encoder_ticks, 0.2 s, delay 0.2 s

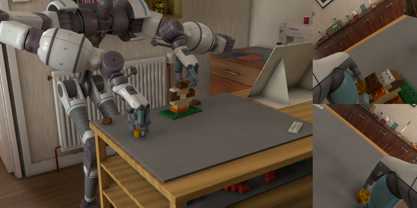R joints 139 54 -121 117 51 -53 75, 740 -216 35, 1 0 -100, 100 7 1, 22, tips 21 28 153, 22 88 155, 9 54 92. L joints 98 44 -64 131 43 -99 73, 648 94 115, 3 1 -100, -100 -2 -3, 12, tips 24 -35 132, 26 -81 133, 9 -56 80. Torso joints 344. Base. Camera 1788 -888 546, -77 55 -32, 59 81 -2
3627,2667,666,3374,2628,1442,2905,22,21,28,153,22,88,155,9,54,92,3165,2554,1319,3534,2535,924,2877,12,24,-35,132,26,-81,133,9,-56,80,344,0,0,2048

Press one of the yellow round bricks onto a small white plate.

3626,2665,666,3371,2630,1443,2903,22,22,28,153,22,87,155,9,54,93,3153,2555,1310,3529,2523,934,2876,0,25,-48,128,28,-69,130,9,-56,79,343,0,0,2048
